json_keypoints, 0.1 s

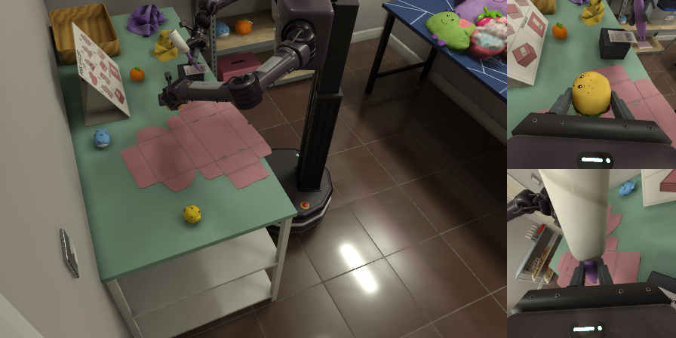R 493 -77 975, 18 88 -44, 66 -45 -61, 21. L 561 123 923, 11 -76 -64, -99 -15 0, 68. Base. Camera 319 1475 2015, -5 -66 -75, -100 3 4
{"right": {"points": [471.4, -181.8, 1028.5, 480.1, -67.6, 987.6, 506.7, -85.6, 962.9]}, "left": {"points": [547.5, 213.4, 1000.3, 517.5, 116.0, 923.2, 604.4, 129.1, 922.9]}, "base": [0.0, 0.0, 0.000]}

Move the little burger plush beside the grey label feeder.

{"right": {"points": [470.1, -181.4, 1029.4, 485.6, -71.7, 982.2, 499.0, -80.7, 969.9]}, "left": {"points": [546.4, 214.0, 1000.9, 516.9, 116.7, 923.8, 603.0, 129.7, 923.6]}, "base": [21.6, -52.7, -0.071]}
